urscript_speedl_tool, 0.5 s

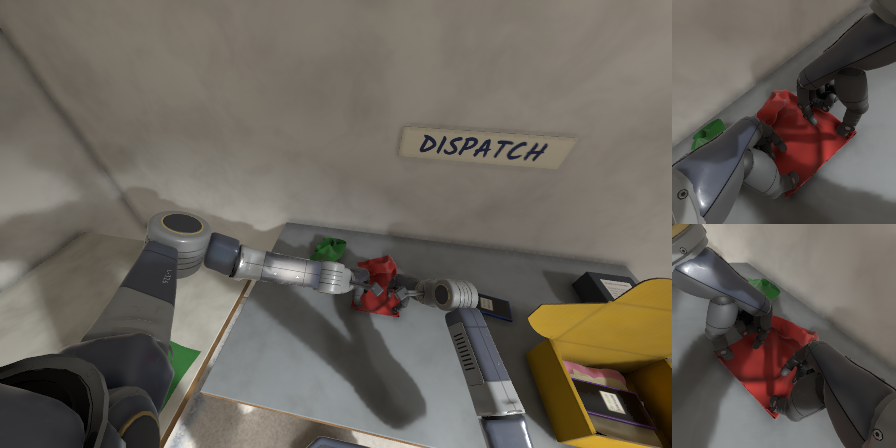R 169 659 382, -26 96 -5, -15 1 99, 20, tips 15 22 125, 15 72 125, 6 44 74, -10 41 66, -21 39 59. L 81 660 398, 17 98 -11, -43 -3 -90, 20, tips 15 -22 124, 15 -71 125, 6 -43 74, -10 -40 66, -22 -39 60. Base. Head 10 42. Camera 685, 0 67 74, 100 0 0

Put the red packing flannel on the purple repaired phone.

speedl(in_tool([-0.005, 0.002, 0.021, 0.02, 0.01, 0.00]), a=5) # right
rq_move(201) # right
set_thumb([0.000, 0.000, 0.000]) # right
set_index([-0.002, 0.000, 0.000]) # right
set_middle([0.000, 0.000, 0.000]) # right
set_ring([0.000, 0.000, 0.000]) # right
set_little([0.000, 0.000, 0.000]) # right
speedl(in_tool([-0.004, -0.001, 0.022, -0.01, 0.01, 0.00]), a=5) # left
rq_move(201) # left
set_thumb([0.000, 0.000, 0.000]) # left
set_index([0.000, 0.000, 0.000]) # left
set_middle([0.000, 0.000, 0.000]) # left
set_ring([0.000, 0.000, 0.000]) # left
set_little([0.000, 0.000, 0.000]) # left
set_base([0.000, 0.000, 0.000])
set_head([0.00, 0.00])
